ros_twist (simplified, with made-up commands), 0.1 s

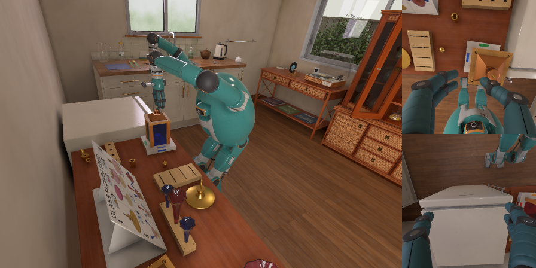R 324 -415 330, 0 0 -100, 0 100 0, 126, tips 0 -75 146, 12 74 147, -12 74 147. L 467 56 299, -1 1 -100, 0 -100 -1, 39, tips 0 29 145, 12 -27 146, -12 -28 147. Base. Camera 818 1030 737, -47 -72 -51, -86 51 8

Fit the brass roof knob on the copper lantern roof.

right_twist: {linear: {x: 0.000, y: 0.000, z: 0.000}, angular: {x: 0.00, y: 0.00, z: 0.00}}
right_gripper: {position: 0.126}
right_thumb: {thumb_x: 0.000, thumb_y: 0.000, thumb_z: 0.000}
right_index: {index_x: 0.000, index_y: 0.000, index_z: 0.000}
right_middle: {middle_x: 0.000, middle_y: 0.000, middle_z: 0.000}
left_twist: {linear: {x: 0.046, y: 0.262, z: 0.002}, angular: {x: -0.02, y: -0.01, z: 0.22}}
left_gripper: {position: 0.039}
left_thumb: {thumb_x: 0.000, thumb_y: 0.000, thumb_z: 0.000}
left_index: {index_x: 0.000, index_y: 0.000, index_z: 0.000}
left_middle: {middle_x: 0.000, middle_y: 0.000, middle_z: 0.000}
cmd_vel: {linear: {x: 0.000, y: 0.000}, angular: {z: 0.00}}
